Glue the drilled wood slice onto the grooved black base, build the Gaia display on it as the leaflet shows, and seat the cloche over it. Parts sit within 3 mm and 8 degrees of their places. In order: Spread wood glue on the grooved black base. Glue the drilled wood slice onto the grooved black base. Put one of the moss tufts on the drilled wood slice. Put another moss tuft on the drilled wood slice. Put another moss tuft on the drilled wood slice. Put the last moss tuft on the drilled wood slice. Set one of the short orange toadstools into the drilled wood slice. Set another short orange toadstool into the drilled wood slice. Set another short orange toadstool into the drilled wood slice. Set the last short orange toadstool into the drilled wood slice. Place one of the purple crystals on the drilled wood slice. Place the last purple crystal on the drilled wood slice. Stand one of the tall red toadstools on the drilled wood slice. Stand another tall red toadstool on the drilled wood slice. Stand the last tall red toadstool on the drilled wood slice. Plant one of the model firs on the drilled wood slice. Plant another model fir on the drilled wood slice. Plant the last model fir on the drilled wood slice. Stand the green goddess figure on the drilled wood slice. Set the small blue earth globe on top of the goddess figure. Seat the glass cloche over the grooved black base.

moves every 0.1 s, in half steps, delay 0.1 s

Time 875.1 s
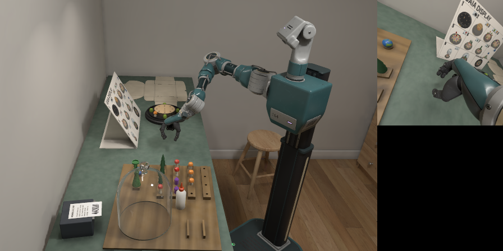C530 R488719599495599490405498530040t515519624i523575626m507575626r490540566l479539559e541643672

R545498370494494500500
R547496371494494500500
R547496371494494502500
R549496375496494502500
R553498375496494502500e436500366
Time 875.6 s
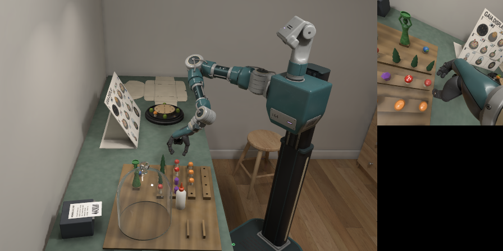C530 R499719566495599484403499525040t515519624i523575626m507575626r490540566l479539559e516641646

R555498377494492500500e452500367
R555502385494494500500e465506374
R550508401496494500500
R538520428
R525526455498498500500
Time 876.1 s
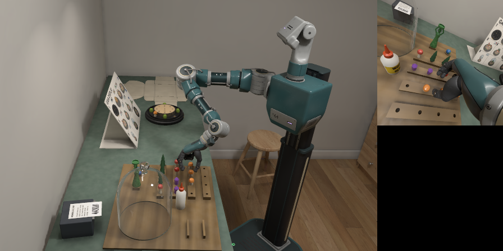C530 R512720537496598481402500520040t515519624i523575626m507575626r490540566l479539559e505642612

R513520481
hold
hold
hold
hold
